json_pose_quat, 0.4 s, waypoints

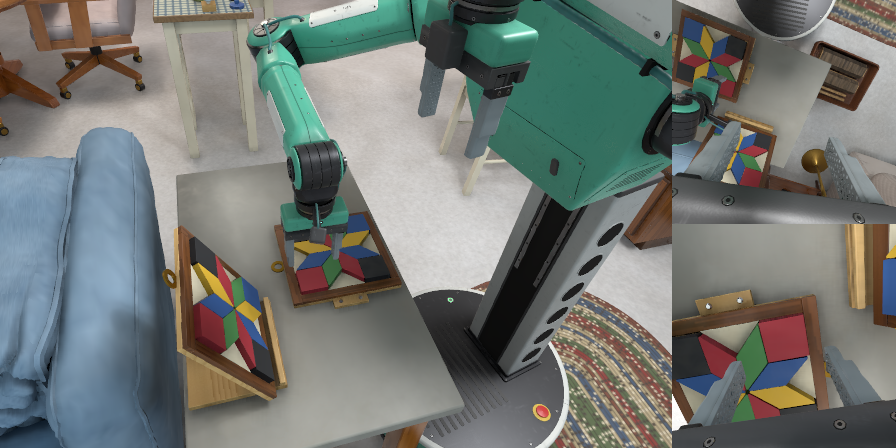R 473 -107 95, 1 0 -100, 98 -19 1, 75. L 391 79 464, 0 -1 -100, 0 100 -1, 79. Camera 712 411 724, -35 -63 -69, -90 44 5
{"right": {"position": [0.473, -0.107, 0.095], "rotation": [0.003, 0.771, 0.637, 0.002], "gripper": 0.075}, "left": {"position": [0.391, 0.079, 0.464], "rotation": [0.001, -0.001, 1.000, -0.005], "gripper": 0.079}}

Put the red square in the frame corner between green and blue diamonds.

{"right": {"position": [0.449, -0.089, 0.164], "rotation": [0.003, 0.771, 0.637, 0.001], "gripper": 0.090}}
